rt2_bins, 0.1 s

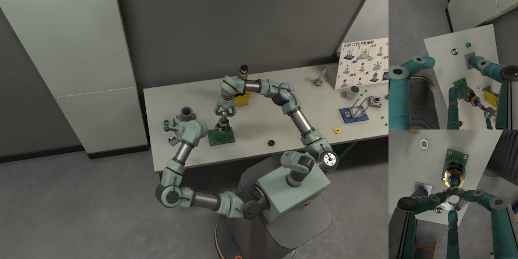R 518 37 1110, 0 0 -100, -83 55 0, 34, tips 0 -23 145, 25 14 146, -22 12 146. L 472 331 1210, 48 12 -87, 88 -6 47, 69, tips 0 42 146, 37 -21 146, -37 -21 146. Base. Camera -209 660 2692, 40 -24 -88, -49 -87 2

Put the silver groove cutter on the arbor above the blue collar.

0 128 127 126 128 128 128 221 128 128 128 128 128 128 128 128 128 128 128 128 128 128 128 130 128 128 128 128 128 128 128 128 128 128 128 128
